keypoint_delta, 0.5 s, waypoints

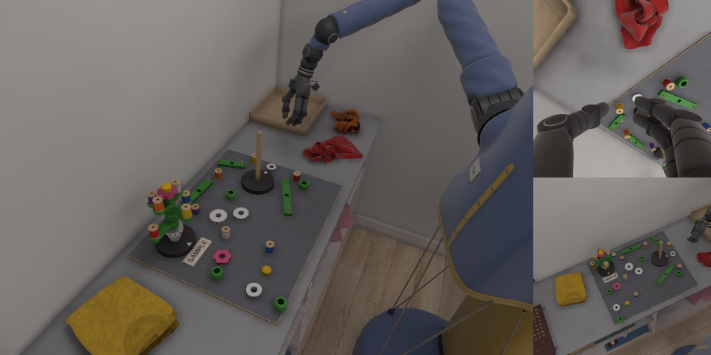R 124 795 1310, -26 95 -19, 38 -8 -92, 39, tips 0 -32 176, 15 29 177, -15 29 177. Base. Camera 987, 3 65 76, 100 -4 0

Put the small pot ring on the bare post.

R440613420469483442513476450t500497501i500506501m500506501
